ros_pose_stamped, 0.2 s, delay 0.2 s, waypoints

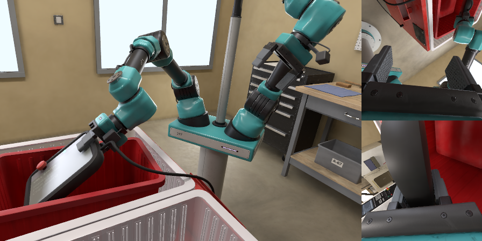R 853 -105 251, 67 -42 -61, -48 37 -79, 34. L 558 292 486, 33 -47 -82, 48 -66 57, 94. Camera 1297 385 618, -83 -40 -38, -46 88 8
right_pose: {position: {x: 0.8525, y: -0.1051, z: 0.2505}, orientation: {x: -0.411, y: 0.796, z: -0.382, w: 0.225}}
right_gripper: {position: 0.0339}
left_pose: {position: {x: 0.5578, y: 0.2918, z: 0.4863}, orientation: {x: 0.907, y: 0.294, z: 0.089, w: 0.287}}
left_gripper: {position: 0.0937}

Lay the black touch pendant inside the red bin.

right_pose: {position: {x: 0.8618, y: -0.1136, z: 0.2103}, orientation: {x: -0.410, y: 0.797, z: -0.390, w: 0.211}}
right_gripper: {position: 0.0003}
left_pose: {position: {x: 0.5575, y: 0.2918, z: 0.4864}, orientation: {x: 0.907, y: 0.294, z: 0.089, w: 0.287}}
